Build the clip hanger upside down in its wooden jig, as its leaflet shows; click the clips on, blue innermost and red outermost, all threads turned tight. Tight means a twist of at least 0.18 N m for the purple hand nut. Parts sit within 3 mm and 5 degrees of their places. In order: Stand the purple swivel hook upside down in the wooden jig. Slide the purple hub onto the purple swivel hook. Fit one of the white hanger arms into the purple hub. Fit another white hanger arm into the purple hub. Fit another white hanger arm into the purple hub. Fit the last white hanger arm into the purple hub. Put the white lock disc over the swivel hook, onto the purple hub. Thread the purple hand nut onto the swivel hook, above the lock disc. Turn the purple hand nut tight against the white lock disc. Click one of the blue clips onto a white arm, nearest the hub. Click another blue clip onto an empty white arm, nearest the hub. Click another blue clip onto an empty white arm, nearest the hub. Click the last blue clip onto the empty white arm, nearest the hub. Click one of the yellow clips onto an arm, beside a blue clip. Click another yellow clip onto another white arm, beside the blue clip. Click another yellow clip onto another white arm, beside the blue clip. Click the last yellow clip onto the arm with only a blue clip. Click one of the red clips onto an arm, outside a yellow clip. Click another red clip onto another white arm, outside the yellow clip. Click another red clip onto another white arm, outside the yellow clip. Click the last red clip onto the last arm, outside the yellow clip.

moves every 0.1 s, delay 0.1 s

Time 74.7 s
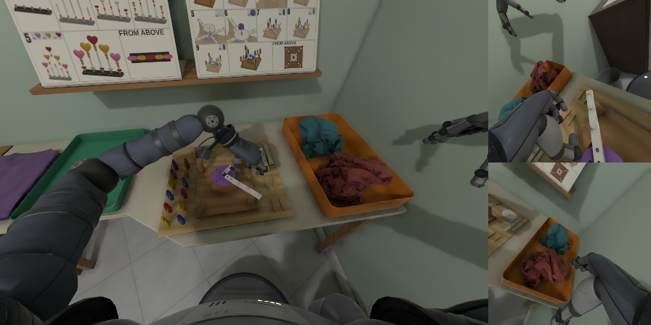C549 R610566306500600500499500600096t515488623i521606624m504606625r487607622l472604602e638570229 L504614333502600501401502515030t516484607i516422607m507456574r490459566l479461559e411582303 E500549

L513506528500464499500
L513506528500464500500
L513507528500463500500
L513507528500463500500
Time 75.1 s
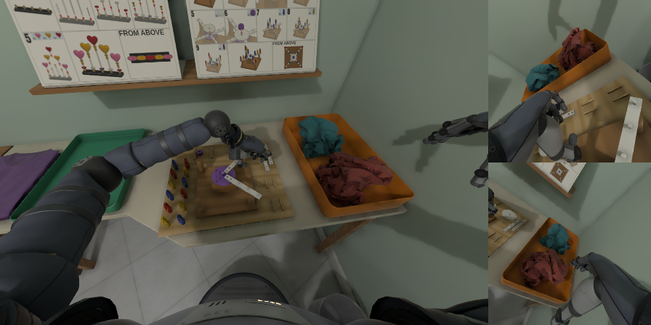C549 R610566306500600500499500600096t515488623i521606624m504606625r487607622l472604602e638570229 L509617345502600501408502462030t516484607i516422607m507456574r490459566l479461559e414581305 E500549

L513507528500464500500
L513507528501464501500
L513507528500463501500
L513507528500463501500
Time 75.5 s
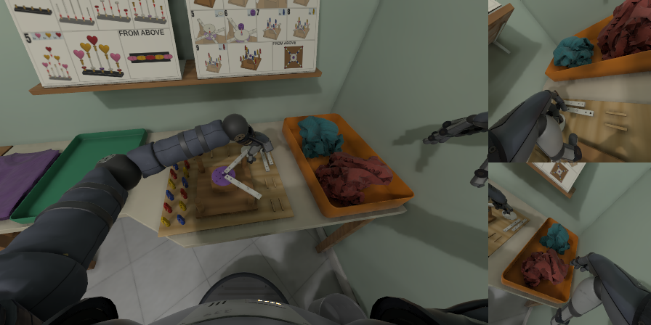C549 R610566306500600500499500600096t515488623i521606624m504606625r487607622l472604602e638570229 L514620358501600501441501419030t516484607i516422607m507456574r490459566l479461559e425583308 E500549

L513507528500464501500
L513510528500465501500
L513515526500465501500e551490502
L510521519500474501500e540485502
